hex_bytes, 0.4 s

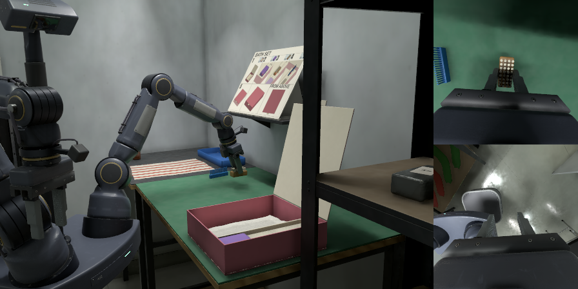R -321 267 657, 0 100 0, -29 0 -96, 51. L 78 389 1517, 27 95 14, 46 0 -89, 31. Base. Camera 1262, 0 18 98, 100 3 0

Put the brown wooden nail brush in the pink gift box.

8008008008008008008A47E285F7DF800800800C6E800800800
